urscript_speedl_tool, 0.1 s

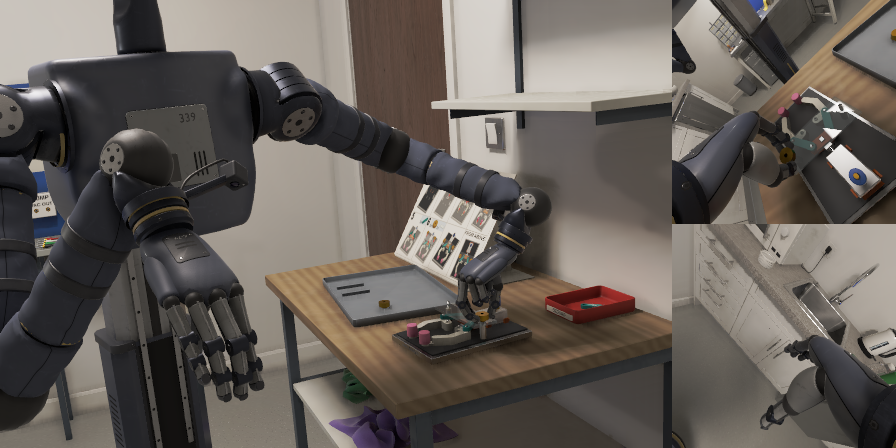R -138 261 634, 0 100 0, 60 0 -80, 96, tips 15 -12 123, 21 106 124, 4 106 125, -13 107 122, -28 104 102. L 234 456 1239, 1 100 -1, 98 0 21, 17, tips 15 -28 124, 24 -58 125, 6 -60 125, -10 -43 56, -22 -42 51. Base. Camera 524, -2 20 98, 100 9 0

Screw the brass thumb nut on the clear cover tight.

speedl(in_tool([0.000, 0.000, 0.000, 0.00, 0.00, 0.00]), a=5) # right
rq_move(0) # right
set_thumb([0.000, 0.000, 0.000]) # right
set_index([0.000, 0.000, 0.000]) # right
set_middle([0.000, 0.000, 0.000]) # right
set_ring([0.000, 0.000, 0.000]) # right
set_little([0.000, 0.000, 0.000]) # right
speedl(in_tool([0.005, 0.001, 0.004, 0.01, 0.04, 1.35]), a=5) # left
rq_move(250) # left
set_thumb([0.000, 0.000, 0.000]) # left
set_index([0.000, 0.000, 0.000]) # left
set_middle([0.000, 0.000, 0.000]) # left
set_ring([0.000, 0.000, 0.000]) # left
set_little([0.000, 0.000, 0.000]) # left
set_base([0.000, 0.000, 0.00])
